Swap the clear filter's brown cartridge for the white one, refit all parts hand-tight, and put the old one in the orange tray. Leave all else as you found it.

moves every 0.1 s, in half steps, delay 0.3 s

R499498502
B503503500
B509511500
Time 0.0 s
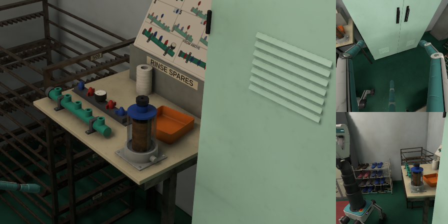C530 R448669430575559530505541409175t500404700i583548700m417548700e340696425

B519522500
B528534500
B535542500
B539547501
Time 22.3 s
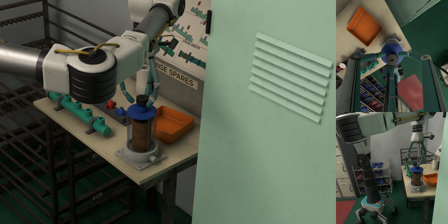C530 R492687592500600500453500412045t500471699i524514699m475514699e467626507

R497496501500640500500
R497496501500640500500e500502500
R497498501500640500500
R497498501500640500500
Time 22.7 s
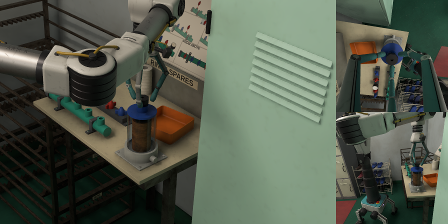C530 R492687592500600500403500475045t500471699i524514699m475514699e467627507

R497498501500640500500
R497498501500640500500
R497498501498638499500t500503500i498499500m502499500
R497498501498638499500t500505500i496498500m504498500
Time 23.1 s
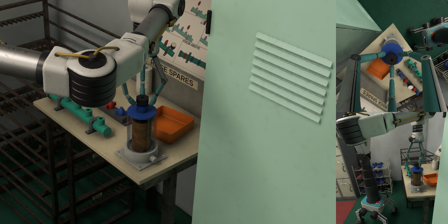C530 R492687592500600500416500555045t500471699i524514699m475514699e466628507

R497496501500632500500t500505500
R496498503500594500500t500505500i496498500m504498500
R496496503500550500500t500505500i499500500m503498500
Rt500501500i501500500m503498500
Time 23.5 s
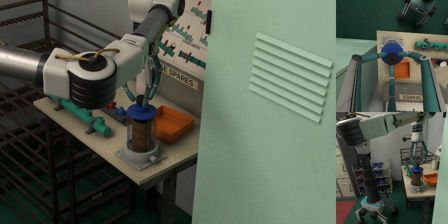C530 R492687591500600500483501598038t500475699i522513699m477513699e466629508

Rt500505498i494496498m505496498
R496498500t500512496i484491495m514491495
R496498500500492500500t500511497i487493496m511493496
R496498500500456500500t500512497i487492496m513492496
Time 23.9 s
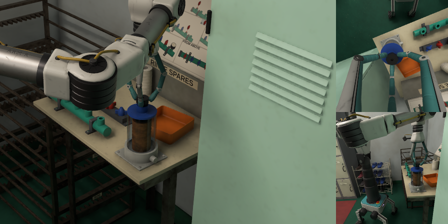C530 R492687592500600500514500599034t500477700i521512699m480512699e466630508

R497496501500416500500t500513496i485490495m515490495
R497496501500384500500t500514496i484488494m517490494
R497496501500374500500i485488494
R497496501500370500500
R497496501500370500500i486487494
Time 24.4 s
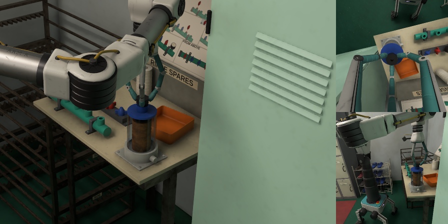C530 R492687592500600500493500600031t500479699i518512699m480511699e466630508

R497496501500368500500e500488491
R497496501500368500500
R497496501500368500500
R497496501500370500500
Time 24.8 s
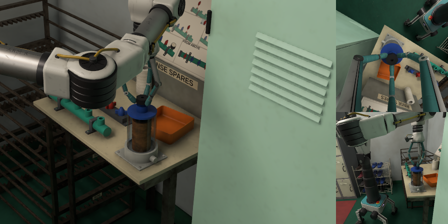C530 R492687592500600500421500561031t500479699i518512699m480511699e467628508

R497496501500370500500
R497496501500370500500
R497498501500368500500
R497498501500368500500i486486494
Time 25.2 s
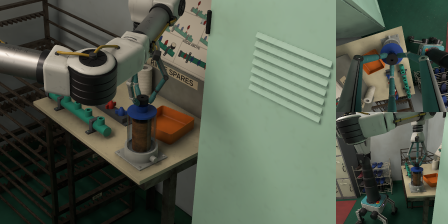C530 R492687592500600500400500497031t500479699i518512699m480511699e467627508

R496496500500368500500
R496496500500368500500
R497496501500370500500
R497496501500370500500
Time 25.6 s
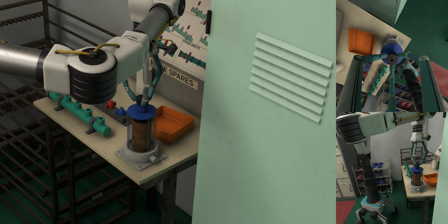C530 R492687592500600500431500428031t500479699i518512699m480511699e467626508

R497496501500370500500
R497496501500368500500
R497496501500368500500
R497498501500368500500
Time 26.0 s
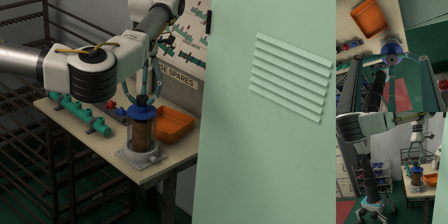C530 R492687592500600500501500400031t500479699i519511699m481511699e467626507

R497498501500368500500
R497496501500370500500
R497496501500370500500e500488496
R497496501500370500500i486486494m516489494
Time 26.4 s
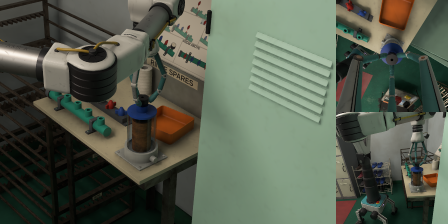C530 R492687592500600500571500429031t500479699i519511699m481511699e467625507

R497496501500368500500
R497496501500368500500
R497496501500368500500
R496496500500376500500
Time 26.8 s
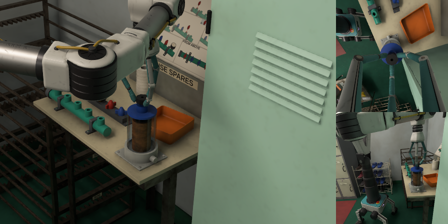C530 R492687592500600500600500508031t500479699i519511699m481511699e467623507

R495496502498412499500
R495498502498454499500
hold
Ri487485494
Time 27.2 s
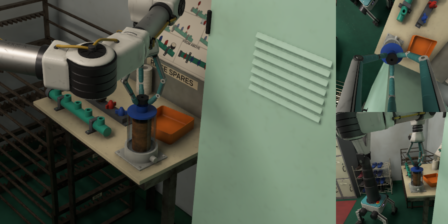C530 R492687592500600500573500569031t500479699i519511699m481511699e467623507

R497496501t500515496i486484494m518488494
Rt500512496i488488495m514491495
R496496500500502500500t500504499i496496499m505497499
R496498500500510500500t500499500i500501500m499500500
